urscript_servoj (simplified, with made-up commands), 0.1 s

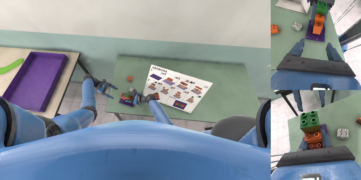R joints -22 -8 85 54 -50 104, 399 65 45, 25 77 -59, 95 -31 0, 36. L joints 18 15 61 43 -108 56, 434 178 66, -25 -76 -60, -95 31 0, 76. Torso joints 728. Base. Camera 90 1 891, 41 0 -91, 0 -100 0
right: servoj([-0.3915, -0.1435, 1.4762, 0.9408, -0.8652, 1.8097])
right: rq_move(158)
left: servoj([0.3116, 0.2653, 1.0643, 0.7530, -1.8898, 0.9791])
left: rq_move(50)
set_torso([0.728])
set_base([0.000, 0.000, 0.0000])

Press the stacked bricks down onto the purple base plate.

right: servoj([-0.3915, -0.1437, 1.4758, 0.9416, -0.8646, 1.8088])
right: rq_move(255)
left: servoj([0.3181, 0.2724, 1.0587, 0.7480, -1.8950, 0.9742])
